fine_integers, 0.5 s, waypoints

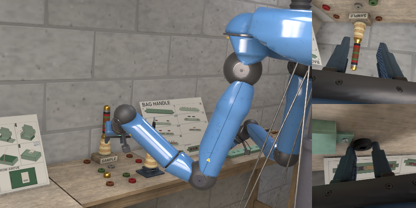R 509 -350 20, 63 23 -74, -34 94 0, 30. L 551 301 189, 68 -39 -62, 50 87 0, 49. Base. Camera -514 1198 622, 68 -71 -20, -71 -70 8
50863,-34975,2014,-4201,23801,1614,2966,55149,30061,18918,5848,21739,-2795,4865,0,0,0

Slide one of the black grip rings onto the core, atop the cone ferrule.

52169,-19932,13587,-4355,23766,1656,2500,55148,30061,18921,5835,21743,-2780,4865,4,12,1
